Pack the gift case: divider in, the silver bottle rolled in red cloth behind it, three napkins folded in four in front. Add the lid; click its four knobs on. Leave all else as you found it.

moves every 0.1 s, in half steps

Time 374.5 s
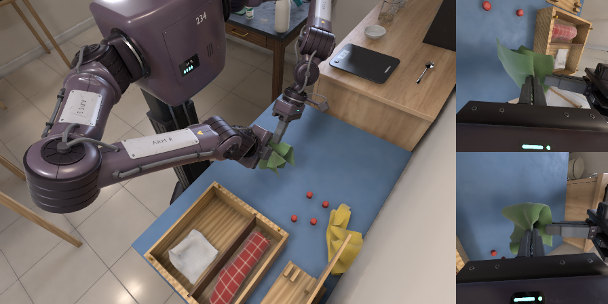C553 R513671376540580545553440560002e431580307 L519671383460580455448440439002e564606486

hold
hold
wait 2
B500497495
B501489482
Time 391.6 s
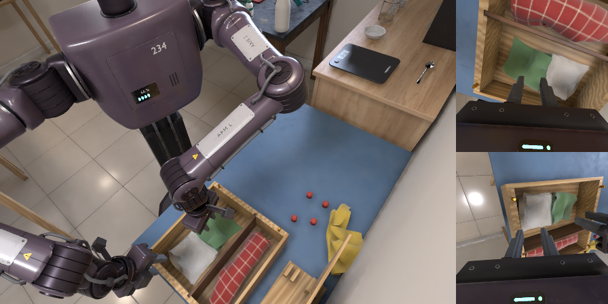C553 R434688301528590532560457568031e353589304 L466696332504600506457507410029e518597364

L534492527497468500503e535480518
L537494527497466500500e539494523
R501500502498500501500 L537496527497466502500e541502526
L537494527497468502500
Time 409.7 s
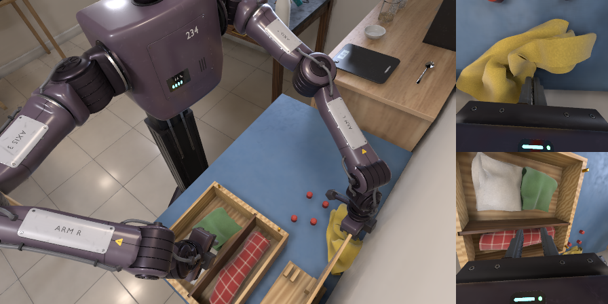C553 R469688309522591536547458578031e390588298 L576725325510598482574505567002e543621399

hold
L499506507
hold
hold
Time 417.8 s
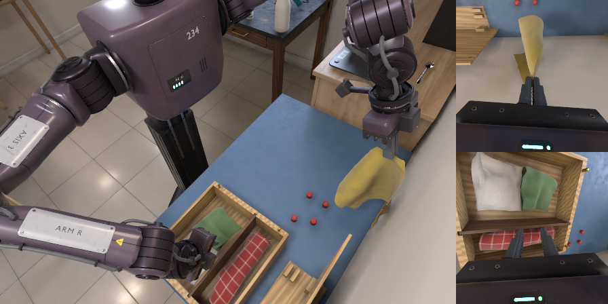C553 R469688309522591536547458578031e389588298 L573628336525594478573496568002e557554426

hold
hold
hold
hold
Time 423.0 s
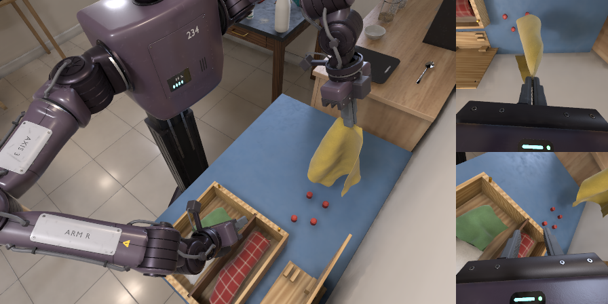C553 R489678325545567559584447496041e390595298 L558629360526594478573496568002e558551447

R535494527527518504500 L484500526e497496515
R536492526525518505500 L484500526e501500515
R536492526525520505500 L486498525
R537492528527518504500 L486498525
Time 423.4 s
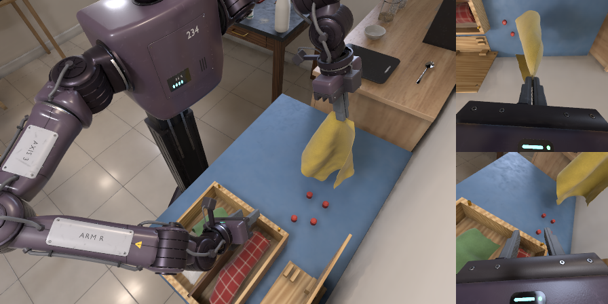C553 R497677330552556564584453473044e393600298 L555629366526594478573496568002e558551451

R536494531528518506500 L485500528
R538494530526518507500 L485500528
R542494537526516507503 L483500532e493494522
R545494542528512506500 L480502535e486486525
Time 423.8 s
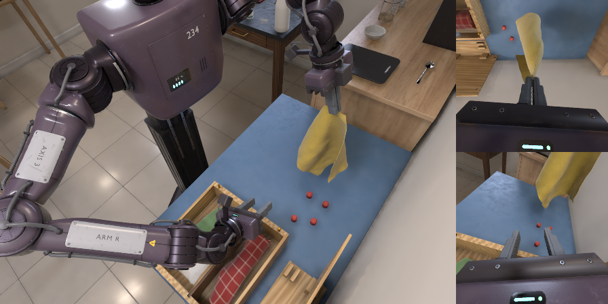C553 R505676336557546567582463456044e397606298 L552629371525594478573496568002e558551456

R547496547530510505500 L477504539e492494527
R550496548531510507505 L477504542
R550496548531510507500 L477504542
R546496546528508506500 L477504539
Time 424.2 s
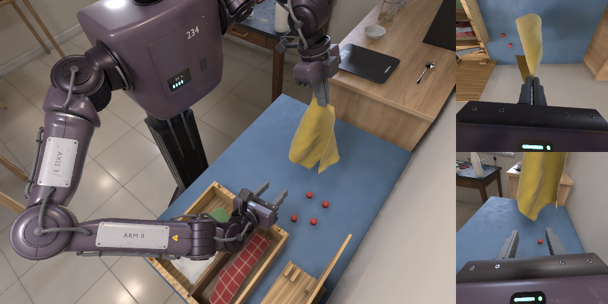C553 R518675348561531573579482441049e405615299 L547630380526594478573496568002e556552463

R528498528517504502500 L485502524e492496515
R506498508505502502500e512504501 L493500508e485480506
R497498499e504494498 Le484476499
R509498509507502501500e513506502 L491500509
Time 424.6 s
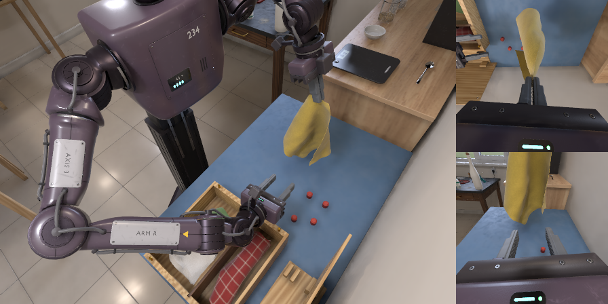C553 R522675351562527574578488438049e408618300 L546630383525594478573496568002e554549466

R529498530520506503500e526530511 L484502526e511522512
R535498536521506505500e526536516 L484502529e529548508
R527498526513506504500e520526512 L489502522e535556493
R515498515508504503500 L495500512e523540488
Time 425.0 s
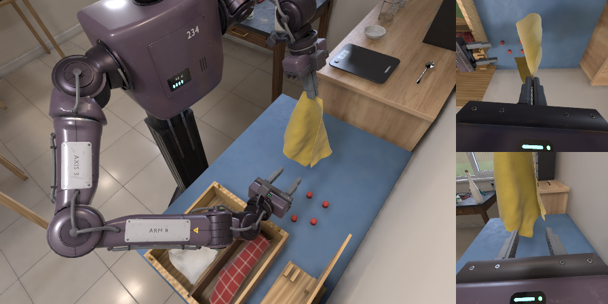C553 R528675357565519574575499434049e413624303 L543631388525594478573496568002e558557468

R503498505 Le510518493
hold
hold
hold
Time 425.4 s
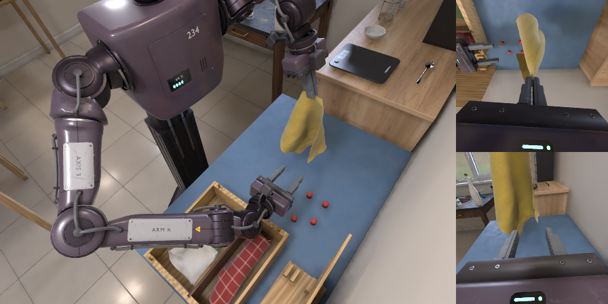C553 R529675357565518574575500434049e413625303 L543631388525594478573496568002e560560467

hold
hold
hold
hold
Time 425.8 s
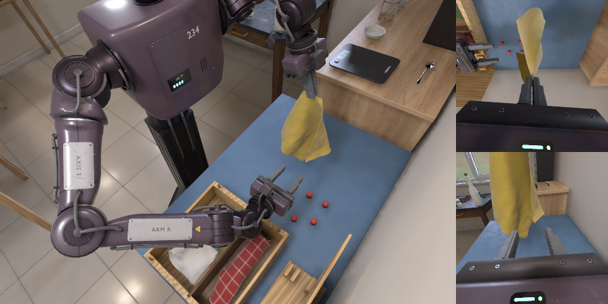C553 R529675358565518574575500434049e413625303 L543631388525594478573496568002e560560467

R497500499
hold
hold
hold
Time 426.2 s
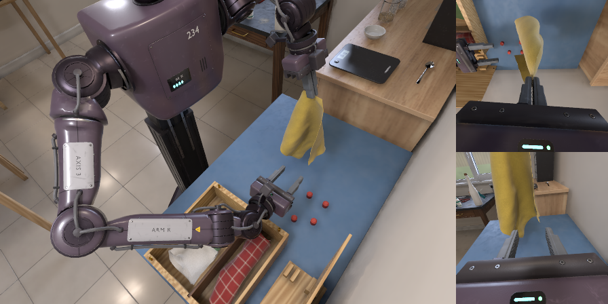C553 R529675357565518574575500434049e413625303 L543631388525594478573496568002e560560467

hold
hold
hold
hold
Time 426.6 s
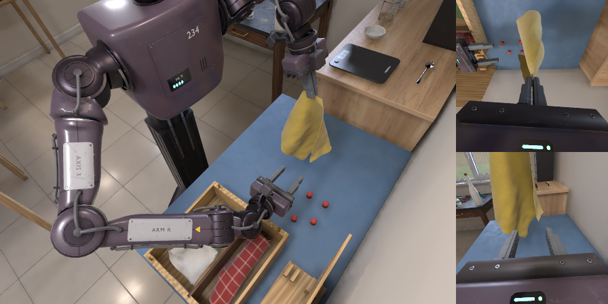C553 R529675357565518574575500434049e413625303 L543631388525594478573496568002e560560467

hold
hold
hold
hold
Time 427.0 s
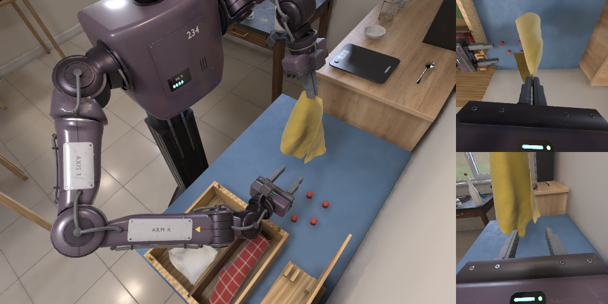C553 R529675357565518574575500434049e413625303 L543631388525594478573496568002e560560467

hold
hold
hold
hold
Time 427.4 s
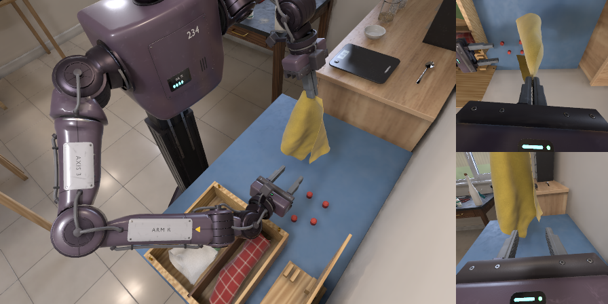C553 R529675357565518574575500434049e413625303 L543631388525594478573496568002e560560467

hold
hold
hold
hold
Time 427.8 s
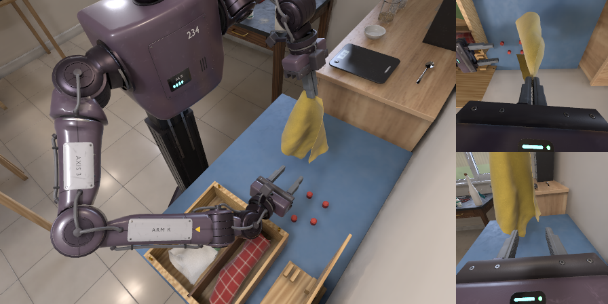C553 R529675357565518574575500434049e413625303 L543631388525594478573496568002e560560467

hold
hold
hold
hold
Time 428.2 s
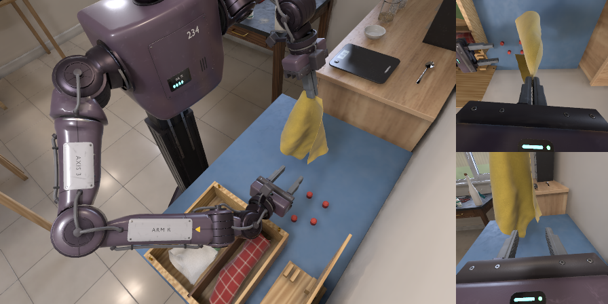C553 R529675357565518574575500434049e413625303 L543631388525594478573496568002e560560467

hold
hold
hold
hold
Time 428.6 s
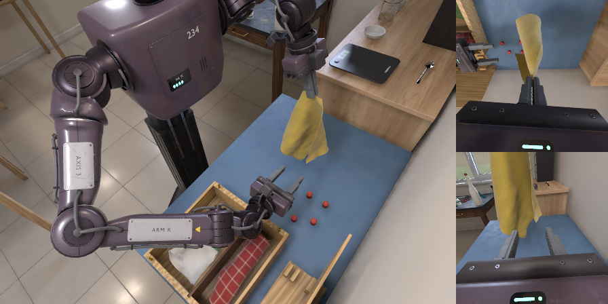C553 R529675357565518574575500434049e413625303 L543631388525594478573496568002e560560467

hold
hold
hold
hold
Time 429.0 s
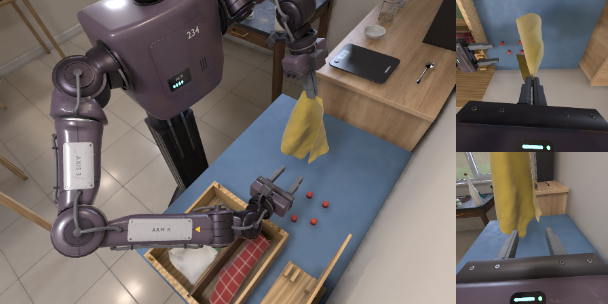C553 R529675357565518574575500434049e413625303 L543631388525594478573496568002e560560467

hold
hold
hold
hold
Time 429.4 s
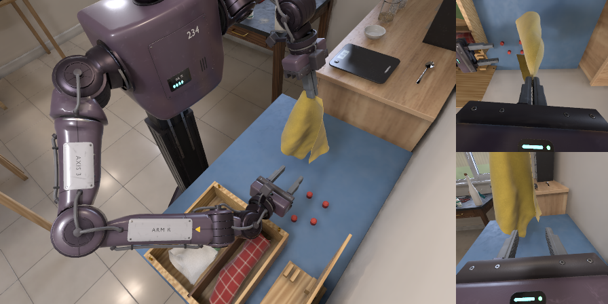C553 R529675357565518574575500434049e413625303 L543631388525594478573496568002e560560467

hold
hold
hold
hold
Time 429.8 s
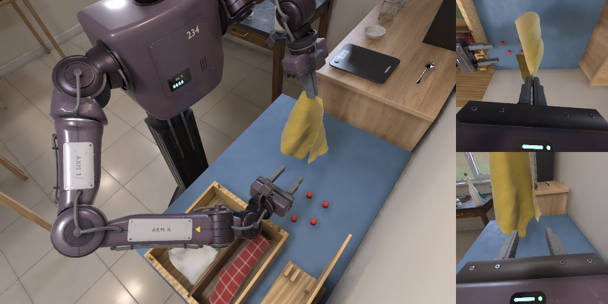C553 R529675357565518574575500434049e413625303 L543631388525594478573496568002e560560467

hold
hold
hold
hold
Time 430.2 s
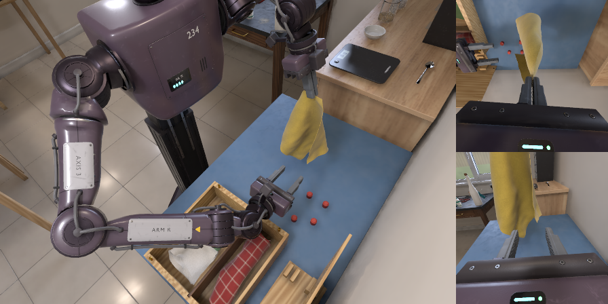C553 R529675357565518574575500434049e413625303 L543631388525594478573496568002e560560467

hold
hold
hold
R505500504
R512502510500500500494
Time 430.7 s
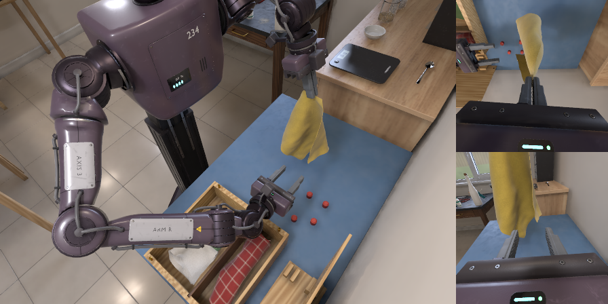C553 R529675358565518574575500434049e414625303 L543631388525594478573496568002e560560467

R524504517
R534504523499500498491
R536504526
R532504526500500500500
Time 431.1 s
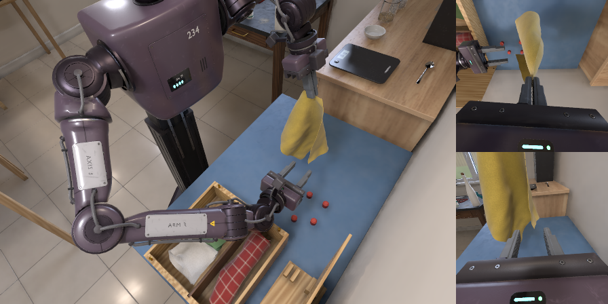C553 R538676363565518574575500434040e420628305 L543631388525594478573496568002e560560467

R525500525500500500496
R522500525
R520500526
R517498525
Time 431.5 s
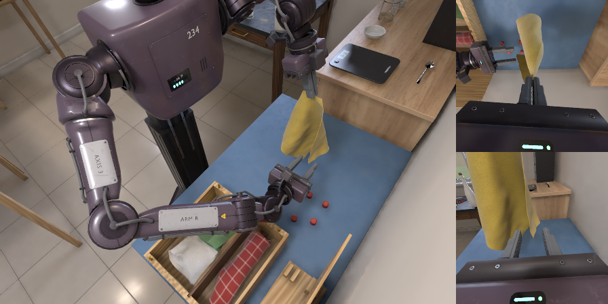C553 R542677368565518574575500434038e426630308 L543631388525594478573496568002e560560467

R517498523
R516500521
R511500517
R506498511
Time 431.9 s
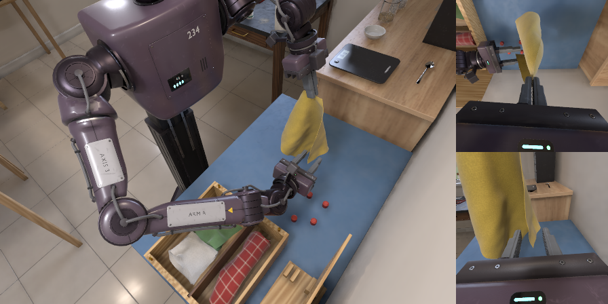C553 R547677372565518574575500434038e430631310 L543631388525594478573496568002e560560467

R500498504
hold
R498498501500500500462
hold
hold
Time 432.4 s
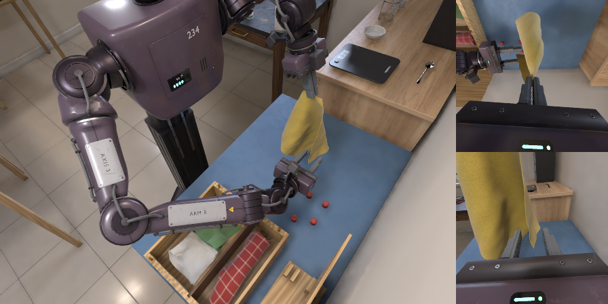C553 R547677373565518574575500434038e431632310 L543631388525594478573496568002e560560467

R496500500
hold
hold
hold
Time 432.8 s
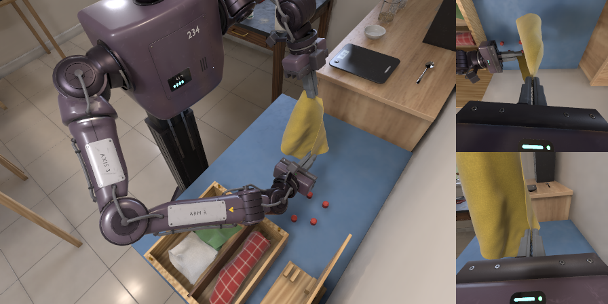C553 R547677373565518574575500434001e431632310 L543631388525594478573496568002e560560467

hold
hold
hold
hold
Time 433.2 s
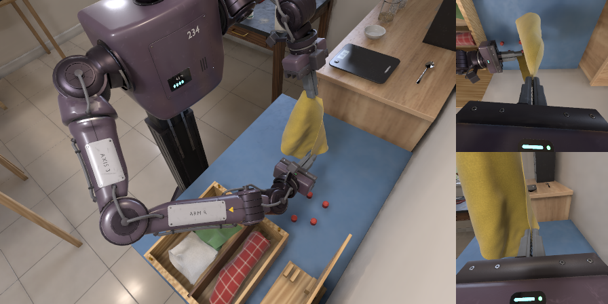C553 R547677373565518574575500434001e431632310 L543631388525594478573496568002e560560467

hold
hold
hold
hold
R495496498496500502500 L499500503502504499500
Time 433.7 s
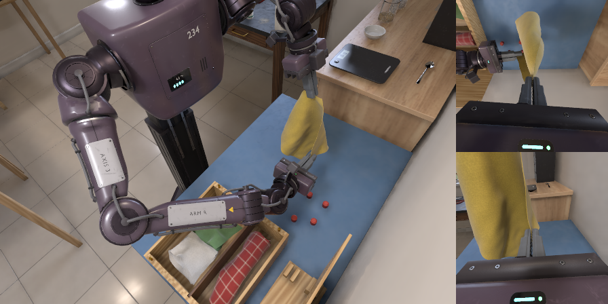C553 R547677373565518574575500434001e431632310 L543631388525594478573496568002e560560467

R492496493494500505500 L500502504503508501500
R487496489489500510500 L501506506503514501500
R483496484486500512500e498464479 L504508507504522500500e499510516
R480496483483500516500 L505508509506524499500e495504516
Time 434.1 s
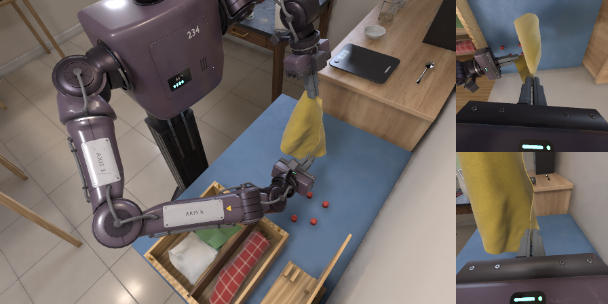C553 R545677370564528572575500434001e430627306 L544632390522595478580495559002e560562470

R479494482482500516500 L505508506506524499500e498506514
R476494481482500516500 L505508506507526501500e501512511
R478494480482500516500 L505510506507526501500e503514510
R479494482482498516500 L505512506507526501500e504514507
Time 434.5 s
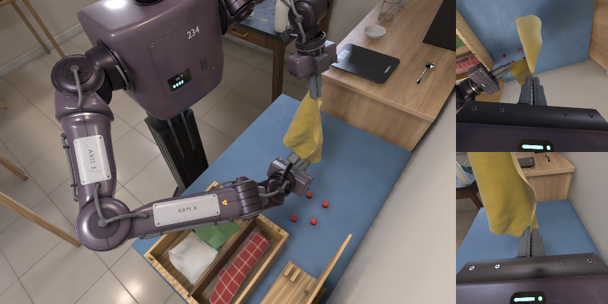C553 R541676367560543567575500434001e428618302 L546634391518596479589493544002e559564474

R480492483482498516500 L507512505507526501500e504512503
R481492485482500516500 L507512505506524499500e504508503
R481490485482500516500 L505514504506524499500
R479488486481500515500 L504514503507526501500
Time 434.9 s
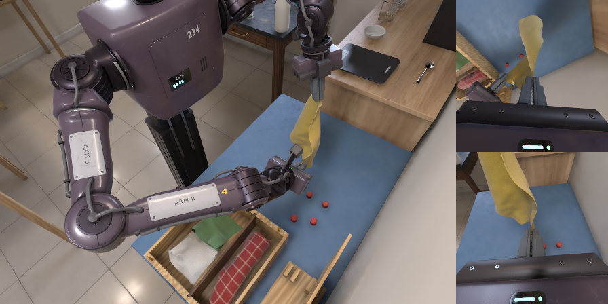C553 R536674362552562559575500434001e430610300 L548638392513597481597491523002e560567475

R478490484479500516500 L505514502507526501500
R480490483482500516500 L505514502505526502500
R481488485482500516500 L504516503505524502500
R481486490482498516500 L504516503506524499500
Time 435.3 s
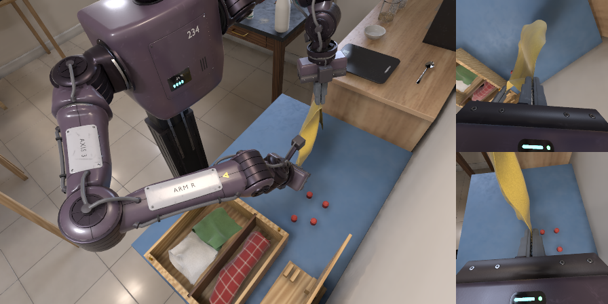C553 R532672359544576549575499434001e433602299 L550642392508598483600492503002e561569475

R481486490482498516500 L503516501506526499500
R483486489482500516500 L504518498507526501500
R483486489482500516500 L504518498507526501500
R483486489482500516500 L504518498506526499500e504492482
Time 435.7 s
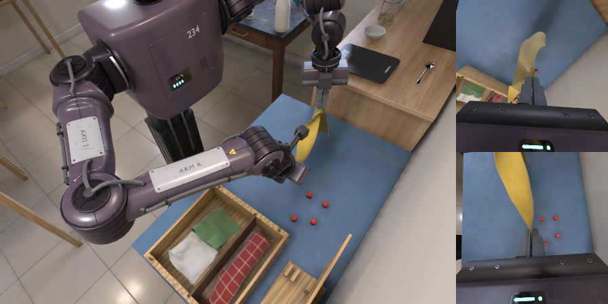C553 R529669356533587537575500434001e439595300 L551646392505599488598493482002e562569472

R483486489482500516500 L501518497506524499500e503488480
R482484491480500517500 L501518497507524501500
R483484493480500517500 L500520496507526501500
R486484494482500516500 L502520495504526500500
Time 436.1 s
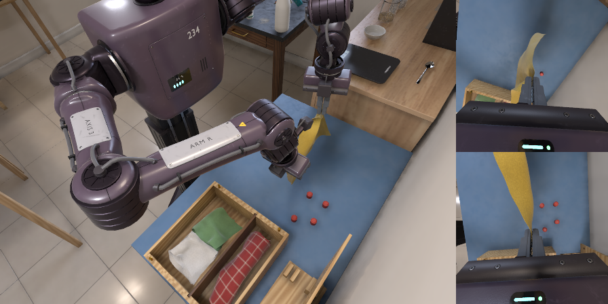C553 R526666354521595524575500434001e446587303 L552651391503600492593495463002e563567468

R486484494482500516500e542460528 L499520494504526500500
R486484494482500516500e542450532 L499520494507526501500
R487482496482500516500e539444536 L499520494507524501500
R487482496483500516500e537446540 L498520492506524499500
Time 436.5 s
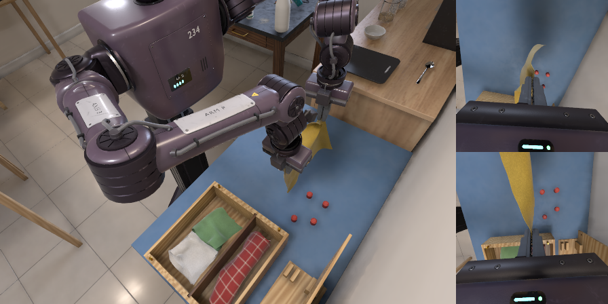C553 R524662353509599510575500434001e455577310 L553656390501600496584497445002e564567462

R487484496482500514500e532450540 L499518494504522500500
R489488497488500511500e524462533 L497512495503516501500
R492492497492500506500e517476523 L496508497503510501500
Re509488513 L497502499502506499500
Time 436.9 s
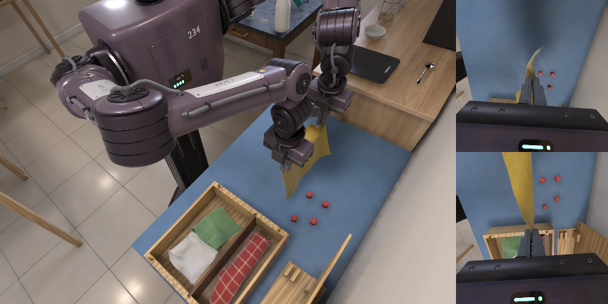C553 R522660352500600500575500434001e460568317 L553660389500600500576500435002e564566458

R495498498498500501500
hold
hold
hold
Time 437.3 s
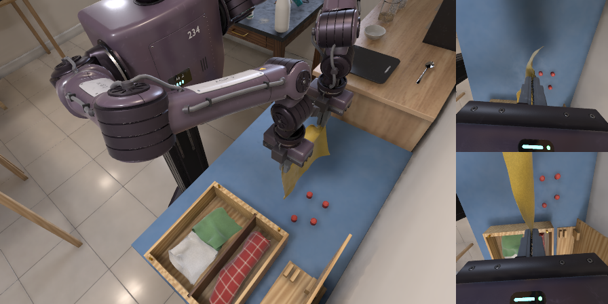C553 R522660352500600500575500434001e460567317 L553660388500600500575500434002e564566457

hold
hold
L496498497
hold
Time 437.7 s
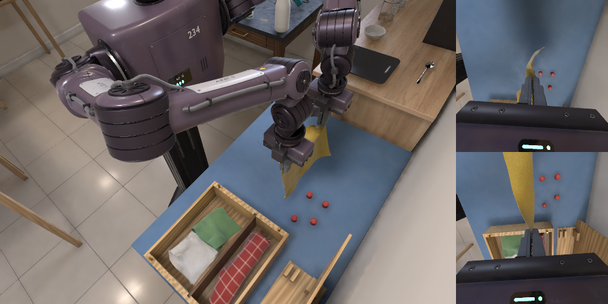C553 R522660352500600500575500434001e460567317 L553660388500600500575500434002e564566457

L495498498
hold
hold
hold
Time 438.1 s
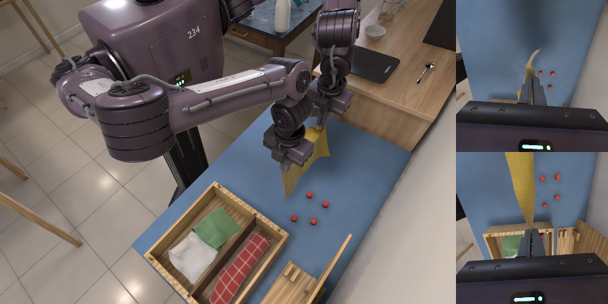C553 R522660352500600500575500434001e460567317 L553660388500600500575500434002e564566457

hold
hold
R496502500 L498502501
R497504499e502496504 L498504501
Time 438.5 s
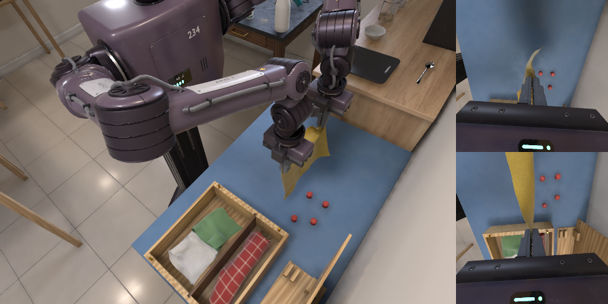C553 R522660352500600500575500434001e460567317 L553660388500600500575500434002e565566457

R496510497e503492505 L501508502
R495514496e502494504 L502514504
R495516494e500500500 L502516504
R495514494 L502514504
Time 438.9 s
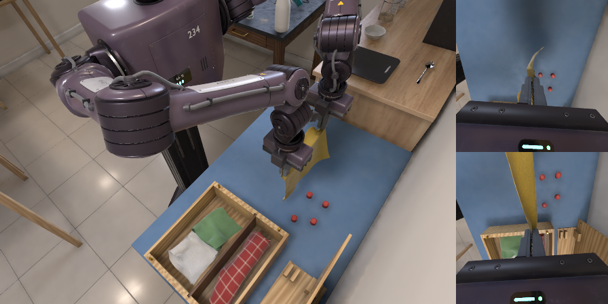C553 R521663351500600500575500434001e460566318 L554663389500600500575500434002e565567457

R495510496 L501508502
R494506497500500500500 L501504502
L499502503
L496500502
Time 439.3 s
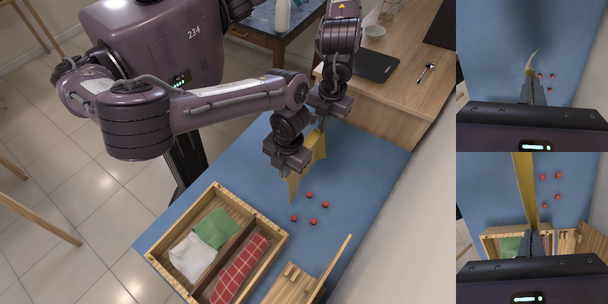C553 R521665350500600500575500434001e460567317 L555665389500600499575500434002e565568457

hold
hold
hold
hold
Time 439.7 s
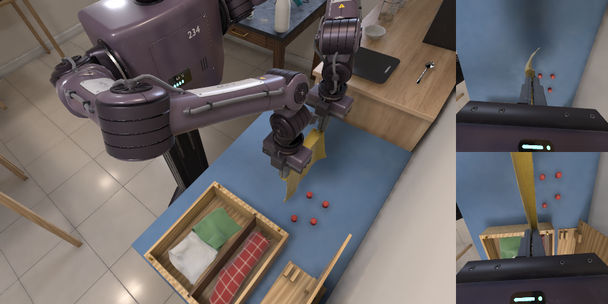C553 R521665350500600500575500434001e460567317 L555665389500600499575499434002e565568457

hold
hold
hold
hold
